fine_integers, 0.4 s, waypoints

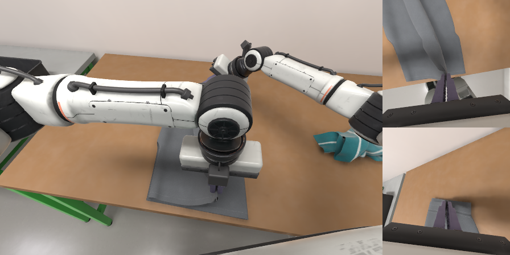R 708 -155 865, 53 43 -73, -24 -75 -62, 6. L 283 -92 914, -2 -7 -100, -30 -95 7, 5. Base. Head -9 52. Camera 145 -11 1325, 61 -9 -78, -15 -99 0
70816,-15484,86537,-24186,5446,-6095,609,28269,-9208,91409,30321,-4701,-140,482,0,0,0,-1509,9016

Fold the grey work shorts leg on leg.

70335,-16936,84910,-23861,5422,-5854,595,27307,-12070,87142,30245,-4681,-120,0,2,0,-3,-1512,9016
